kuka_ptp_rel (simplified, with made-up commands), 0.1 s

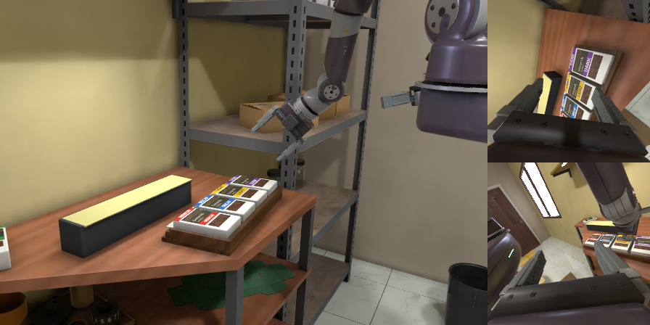R joints 15 -9 94 94 -93 -82 -167, 280 -21 328, 22 97 -14, 95 -25 -21, 94. L joints -21 53 22 87 67 -35 69, 574 122 186, 61 34 -72, -62 -37 -70, 94. Torso joints 871. Camera -241 852 439, 75 -60 -28, -61 -79 3

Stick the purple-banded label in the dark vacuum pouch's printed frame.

L: PTP_REL {A1 -0.29, A2 -0.72, A3 0.07, A4 0.71, A5 0.24, A6 -0.10, A7 0.05}
